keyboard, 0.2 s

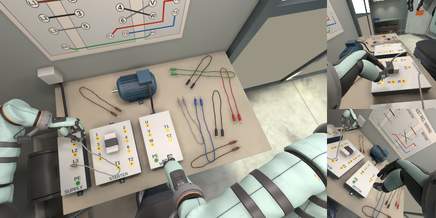R 47 484 -19, -1 100 0, -26 0 97, 19, tips 13 24 104, 18 55 105, 3 55 105. L -271 606 95, 34 78 -53, -84 -1 -55, 1, tips 13 -29 104, 13 -48 105, 6 -38 52. Base. Camera 781, 6 94 33, 100 -6 0

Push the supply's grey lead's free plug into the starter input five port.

L> d21 f8 s33 k8 e1 l5 x1
